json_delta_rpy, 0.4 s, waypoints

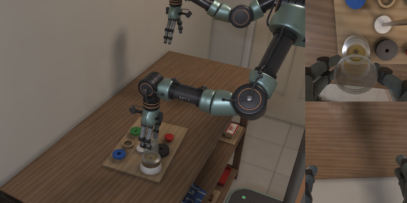R 613 -88 308, 0 0 -100, 0 100 0, 126, tips 0 -75 146, 12 74 147, -12 74 147. L 429 485 138, 0 1 -100, 5 -100 -1, 47, tips 0 33 144, 12 -31 146, -12 -31 146. Base. Camera -32 1335 928, 40 -74 -54, -88 -47 0

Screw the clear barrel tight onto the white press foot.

{"right": {"position": {"x": 1.5, "y": 1.0, "z": -0.5}, "rotation": {"roll": 0.0, "pitch": 0.1, "yaw": 0.0}}, "left": {"position": {"x": 0.0, "y": -0.2, "z": -10.2}, "rotation": {"roll": -0.6, "pitch": -0.1, "yaw": -15.5}, "grip": 0.25, "thumb": {"thumb_x": 0.0, "thumb_y": -38.3, "thumb_z": -15.7}, "index": {"index_x": 0.0, "index_y": 31.2, "index_z": -9.9}, "middle": {"middle_x": 0.0, "middle_y": 31.1, "middle_z": -9.9}}, "base": {"forward": 0.0, "left": 0.1, "turn_left": 0.0}}
